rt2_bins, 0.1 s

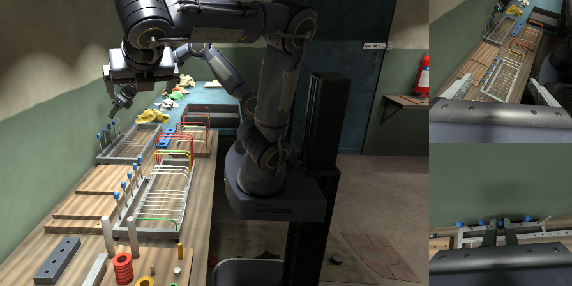R 717 -307 1040, 64 0 -76, -1 -100 0, 14. L 363 349 1308, 28 -71 -64, -93 -37 0, 110. Base. Camera 180 951 1445, 4 -92 -39, -100 -4 0

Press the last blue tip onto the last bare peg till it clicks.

0 131 110 129 129 128 121 255 128 128 128 128 128 128 0 128 128 128
